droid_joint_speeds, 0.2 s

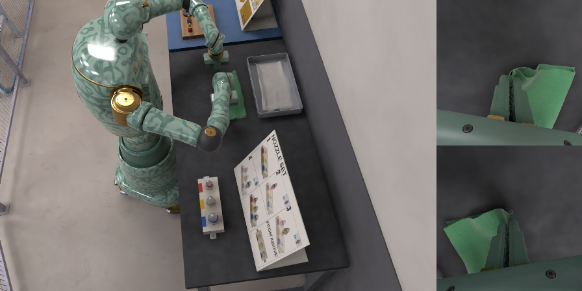R joints 88 32 -94 110 110 -101 19, 434 -107 40, 1 0 -100, -100 -2 -1, 3. L joints 81 36 -86 113 109 -109 22, 427 125 39, 1 -1 -100, 100 1 1, 3. Torso joints 313. Base. Camera 351 -1054 1402, 2 50 -87, 99 -12 -4

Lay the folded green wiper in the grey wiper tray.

[0.46, -0.04, 0.12, -0.12, 0.53, -0.23, -0.03, 0.95, 0.51, -0.02, 0.09, -0.12, 0.56, -0.22, 0.01, 0.95, 0.001, 0.000, 0.000, 0.00]
